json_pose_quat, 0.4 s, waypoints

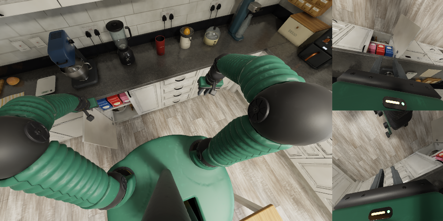R 372 -342 1095, 13 -4 -99, 29 96 1, 26. L 517 320 1044, 42 18 -89, -11 98 15, 35. Base. Camera 89 -20 1662, 39 -13 -91, -31 -95 0
{"right": {"position": [0.372, -0.342, 1.095], "rotation": [0.069, 0.148, 0.987, -0.008], "gripper": 0.026}, "left": {"position": [0.517, 0.320, 1.044], "rotation": [0.219, -0.039, 0.971, 0.085], "gripper": 0.035}, "base": [0.000, 0.000, 0.000]}

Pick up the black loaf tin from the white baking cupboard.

{"right": {"position": [0.372, -0.341, 1.096]}, "left": {"position": [0.621, 0.300, 0.975], "rotation": [0.349, -0.047, 0.936, 0.020]}}
